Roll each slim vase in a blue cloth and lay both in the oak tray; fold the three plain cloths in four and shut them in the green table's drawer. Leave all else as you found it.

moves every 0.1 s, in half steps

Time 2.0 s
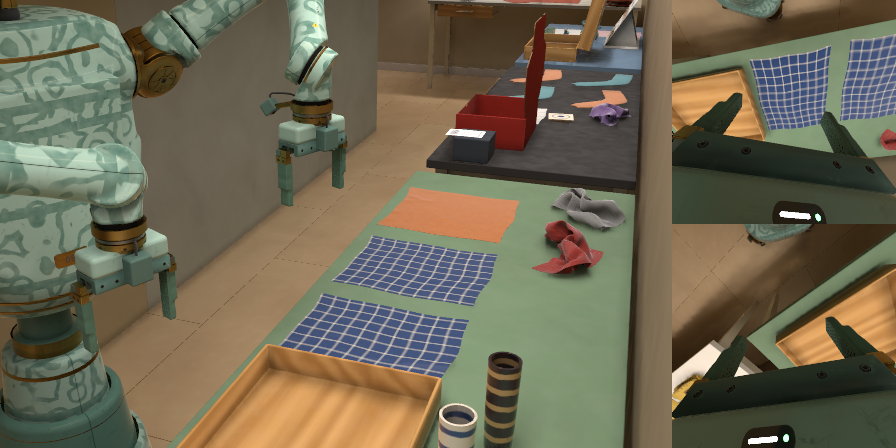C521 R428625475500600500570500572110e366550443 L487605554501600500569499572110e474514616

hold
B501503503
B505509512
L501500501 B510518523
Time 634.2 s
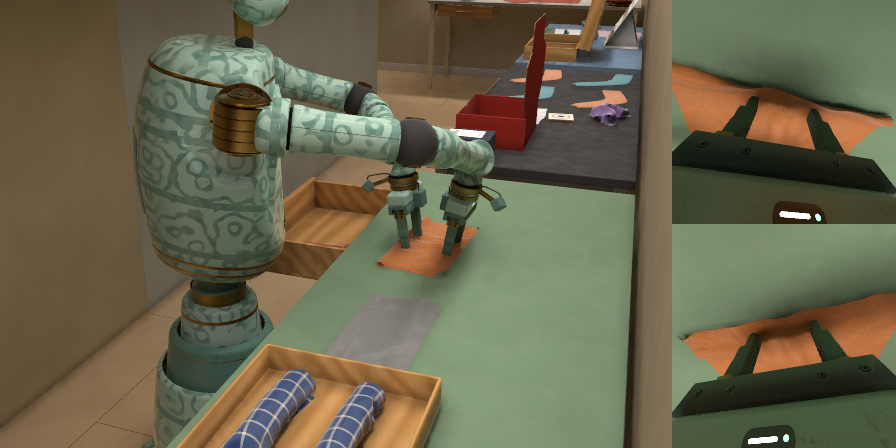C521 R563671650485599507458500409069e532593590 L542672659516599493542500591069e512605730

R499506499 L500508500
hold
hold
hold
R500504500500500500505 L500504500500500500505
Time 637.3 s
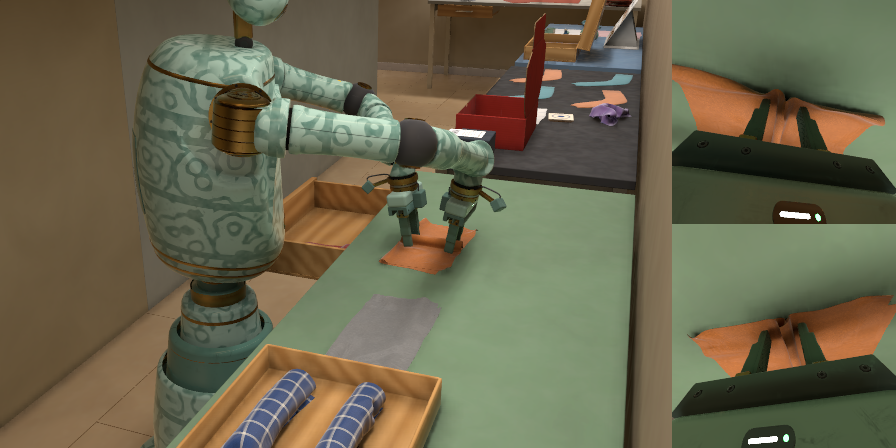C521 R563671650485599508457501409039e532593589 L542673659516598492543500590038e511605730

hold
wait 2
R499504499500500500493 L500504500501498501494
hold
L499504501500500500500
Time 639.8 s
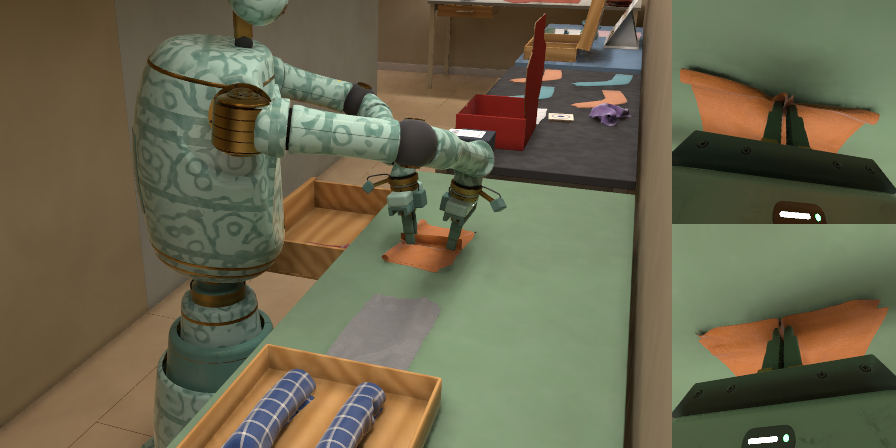C521 R563671650485598508458501409003e532593590 L542673659516598493542500591008e511605730

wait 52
R500498500 L497500500
R500492500 L497492500
R500484500 L499484501500500500495
R499478499 L500478500
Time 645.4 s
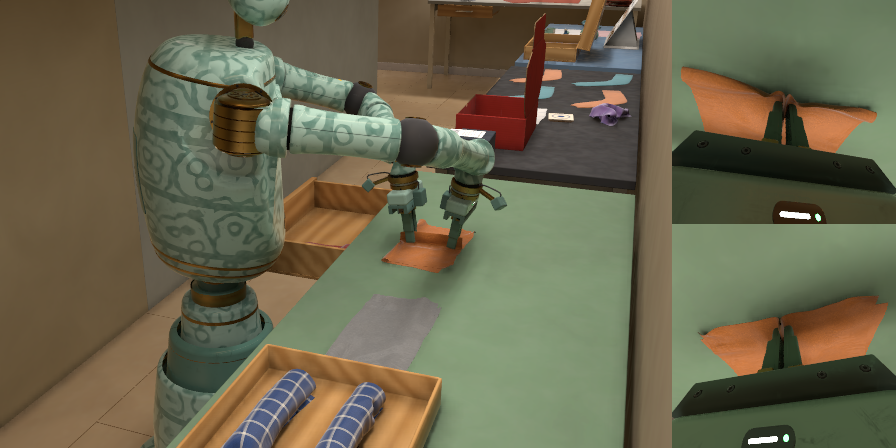C521 R563670650485599508458500409003e532592589 L542671659516598493542500591007e512604731

R499476499 L500476500
R500476500 L499476501
R500474500 L499476501
R499474501 L497476500
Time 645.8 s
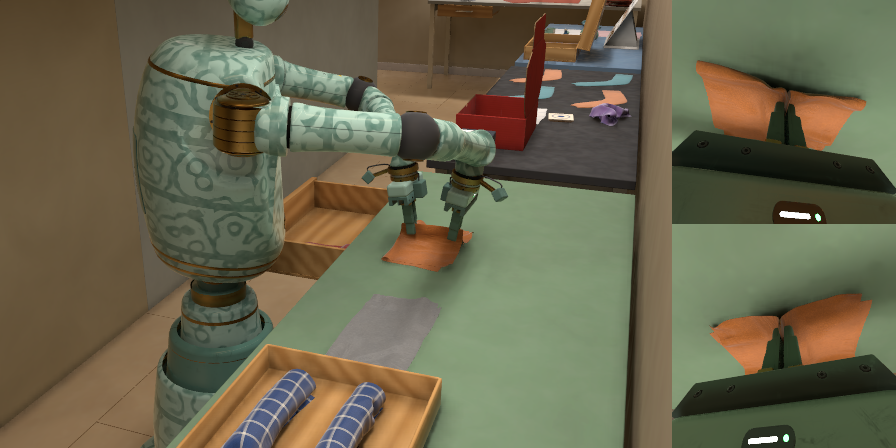C521 R563665649485599508458501409003e533589588 L542666660516598492542500591003e512601731

R500478500 L497476500
R500480500 L499480501
R500482500 L500482500
R499486499 L499486499e500500500
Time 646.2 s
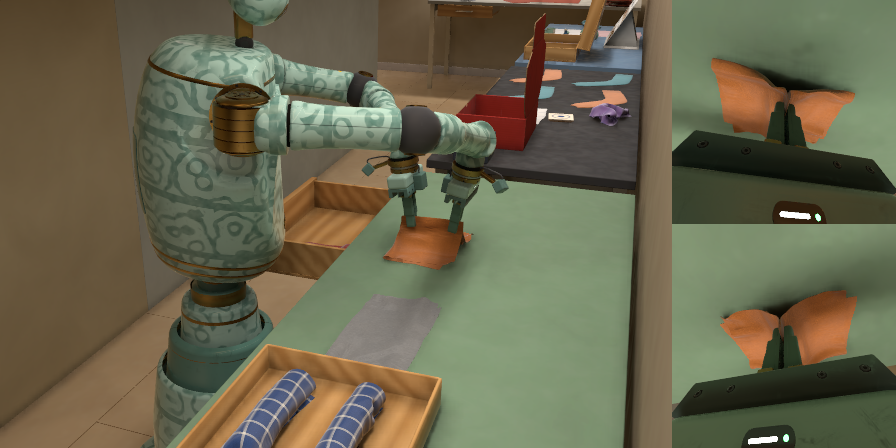C521 R563660650485598508458501409003e533586587 L542662660516598492542500591003e513598732

hold
hold
L499500501
hold
hold
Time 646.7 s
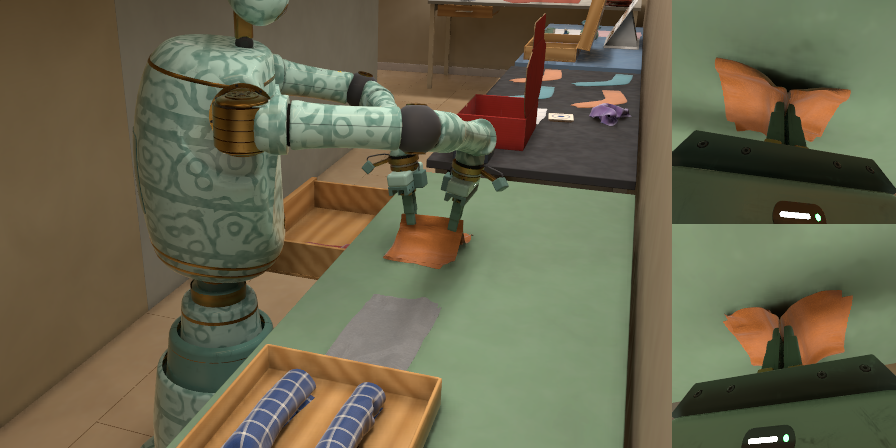C521 R563659649484598508458500409003e533585587 L542661660516598492542500591003e513599732

R500488500 L499488499
R500476500 L499476501
R500466500 L499468501
R500464500 L497464500
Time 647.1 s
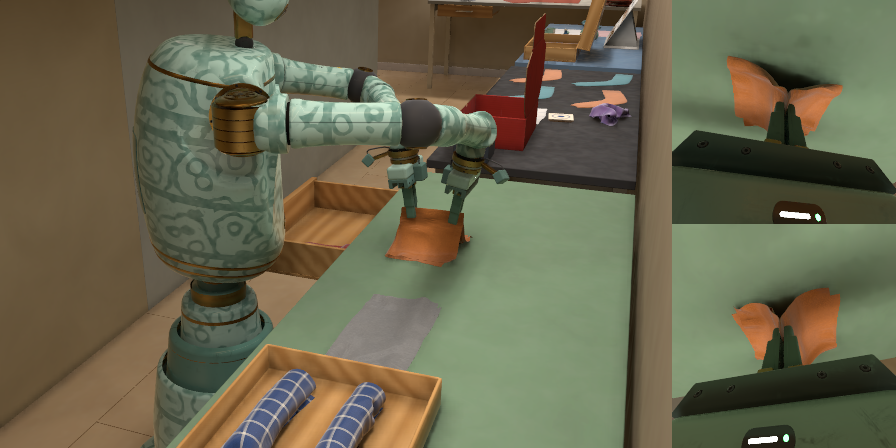C521 R563654650485598508458501409003e533583586 L542656660516598492542500591003e513596732

R501460499 L497460500501500501500
R501458499 L499458501
R500458500499502499500 L497460500
R500460500 L496460501
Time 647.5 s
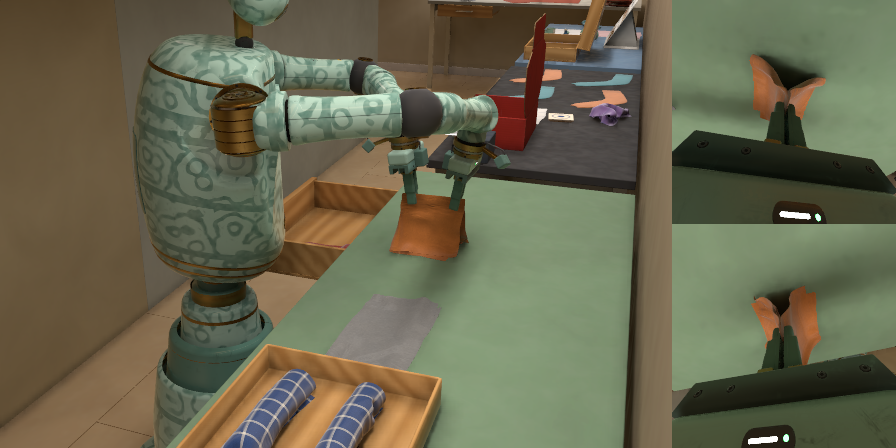C521 R563646650485599507457500410003e533578586 L542647660516598493542500591003e514590733

R500458500500502500500 L496460501501502501500
R499458499500504500500 L496460501501504501500
R499458496 L493460501500504500500
R496462496500504500500 L493462501500506500500
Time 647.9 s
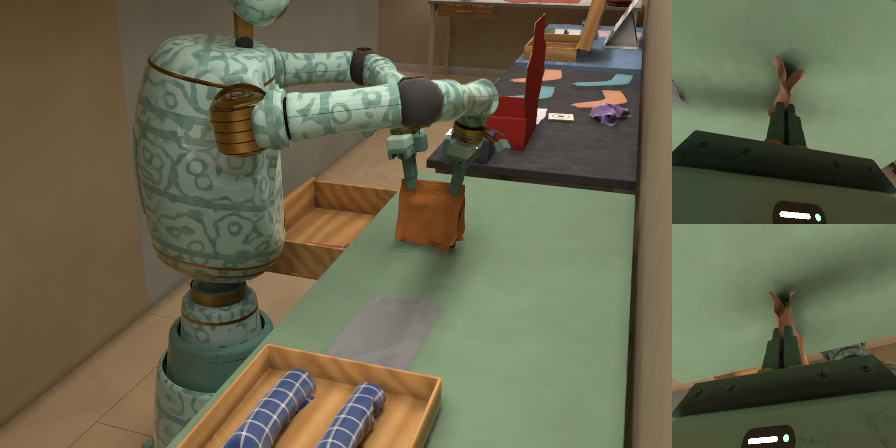C521 R562637649484598508456500410003e533573584 L541638660517598492544500590003e514584733

R496466496500506500500 L493468501500506503500
R496474493499510499500 L494474503500508503500
R493480493499512499500 L494482503501512501500
R490484493500516500500 L493486504500516500500
